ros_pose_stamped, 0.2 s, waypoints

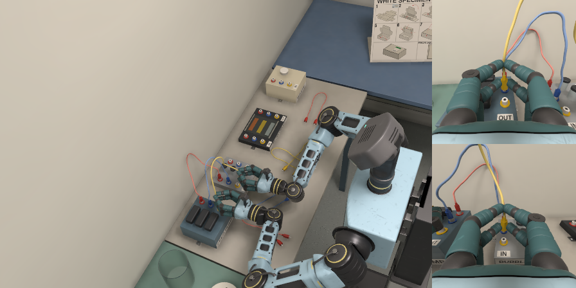R 561 -77 121, 100 -1 -2, 0 -100 0, 0, tips 19 -6 131, 19 6 131, -19 10 130, -19 -11 130. L 585 68 144, 100 -1 2, -1 -100 -6, 0, tips 19 7 132, 19 -8 132, -19 -10 131, -19 11 130. Base. Camera -11 815 1615, 38 -51 -77, -88 -45 -13
right_pose: {position: {x: 0.5614, y: -0.0768, z: 0.1213}, orientation: {x: 0.714, y: -0.001, z: 0.701, w: 0.003}}
right_gripper: {position: 0.0000}
right_thumb: {thumb_x: 0.0191, thumb_y: -0.0060, thumb_z: 0.1314}
right_index: {index_x: 0.0186, index_y: 0.0060, index_z: 0.1313}
right_middle: {middle_x: -0.0186, middle_y: 0.0105, middle_z: 0.1304}
right_ring: {ring_x: -0.0186, ring_y: -0.0107, ring_z: 0.1301}
left_pose: {position: {x: 0.5855, y: 0.0682, z: 0.1444}, orientation: {x: -0.699, y: 0.023, z: -0.714, w: 0.016}}
left_gripper: {position: 0.0000}
left_thumb: {thumb_x: 0.0186, thumb_y: 0.0070, thumb_z: 0.1319}
left_index: {index_x: 0.0186, index_y: -0.0078, index_z: 0.1320}
left_middle: {middle_x: -0.0186, middle_y: -0.0097, middle_z: 0.1308}
left_ring: {ring_x: -0.0186, ring_y: 0.0114, ring_z: 0.1304}
base: {forward: 0.0000, left: 0.0000, turn_left: 0.000}

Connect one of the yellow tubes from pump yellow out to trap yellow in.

right_pose: {position: {x: 0.5614, y: -0.0768, z: 0.1214}, orientation: {x: 0.714, y: -0.001, z: 0.701, w: 0.003}}
right_thumb: {thumb_x: 0.0189, thumb_y: 0.0269, thumb_z: 0.1063}
right_index: {index_x: 0.0186, index_y: -0.0376, index_z: 0.0908}
right_middle: {middle_x: -0.0186, middle_y: -0.0322, middle_z: 0.0945}
right_ring: {ring_x: -0.0186, ring_y: 0.0315, ring_z: 0.0952}
left_pose: {position: {x: 0.5856, y: 0.0686, z: 0.1337}, orientation: {x: -0.699, y: 0.023, z: -0.714, w: 0.017}}
left_thumb: {thumb_x: 0.0185, thumb_y: -0.0271, thumb_z: 0.1065}
left_index: {index_x: 0.0186, index_y: 0.0371, index_z: 0.0901}
left_middle: {middle_x: -0.0186, middle_y: 0.0337, middle_z: 0.0932}
left_ring: {ring_x: -0.0186, ring_y: -0.0314, ring_z: 0.0947}
